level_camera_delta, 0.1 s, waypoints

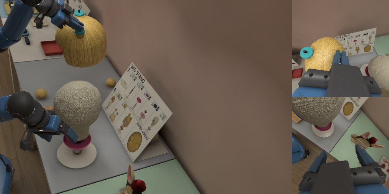R -173 777 741, 42 85 32, 90 -35 -26, 94. L -187 559 1159, 72 59 36, 19 32 -93, 7. Base. Camera 1826, 9 60 79, 99 -15 0

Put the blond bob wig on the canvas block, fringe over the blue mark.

R500500500500500501500 L512483475498495501493 B500500500
